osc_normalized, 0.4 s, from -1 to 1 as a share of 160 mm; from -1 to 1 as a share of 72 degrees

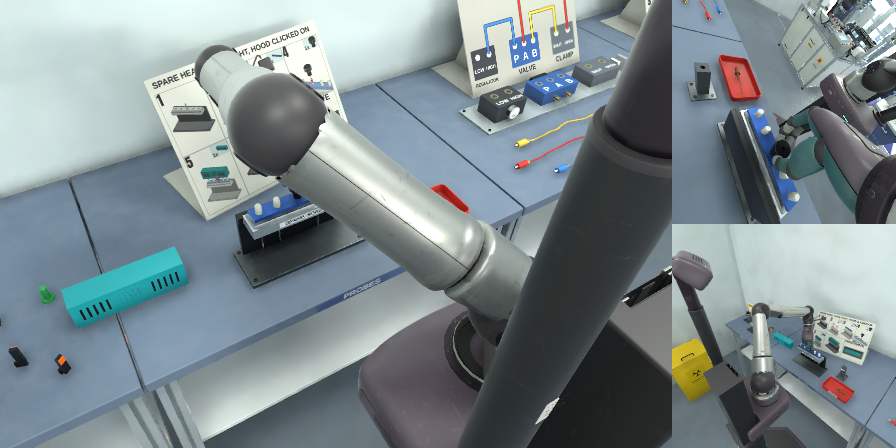R 500 80 1032, 2 0 -100, -76 -65 -1, 21, tips 14 28 124, 24 63 125, 6 65 125, -10 43 56, -22 42 51. Base. Camera -160 380 1657, 61 -35 -71, -49 -87 1

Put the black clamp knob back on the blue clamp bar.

[-0.001, -0.004, 0.000, -0.003, 0.006, -0.374, 0.87, 0.007, -0.002, 0.001, 0.000, 0.000, 0.000, 0.007, 0.003, 0.006, 0.000, 0.000, 0.000, 0.000, 0.000, 0.000, 0.000, 0.000, 0.000]
